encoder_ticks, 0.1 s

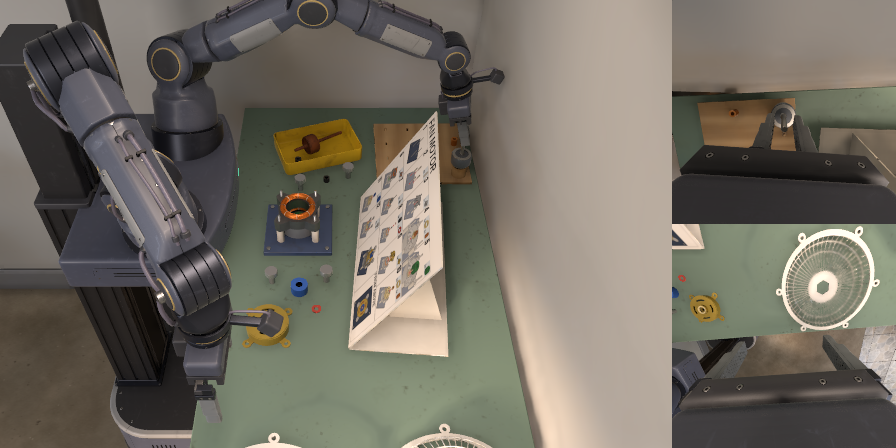R joints 21 1 -37 101 -11 62 -54, 231 -541 256, 0 0 -100, 0 -100 0, 110. L joints -18 66 -34 54 15 51 -12, 697 163 127, 25 -3 -97, -13 -99 0, 26. Torso joints 580. Base. Camera 402 -1026 1086, 0 69 -73, 100 0 0
2284,2060,1629,3194,1919,2751,1438,110,1846,2800,1665,2659,2215,2628,1914,26,580,0,0,2048

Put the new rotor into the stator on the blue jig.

2284,2060,1629,3194,1919,2751,1438,110,1846,2801,1666,2662,2216,2624,1913,26,580,0,0,2048
